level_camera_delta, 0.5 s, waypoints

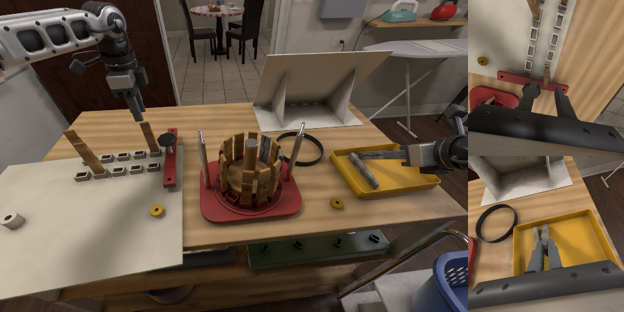R 427 366 382, -12 71 70, 99 1 16, 9. L -259 289 469, 0 100 0, -20 0 98, 36. Base. Head 5 44. Camera 462, 0 70 72, 100 0 0

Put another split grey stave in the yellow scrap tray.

R505549474500500500499 L500500500 B500500500 E501500
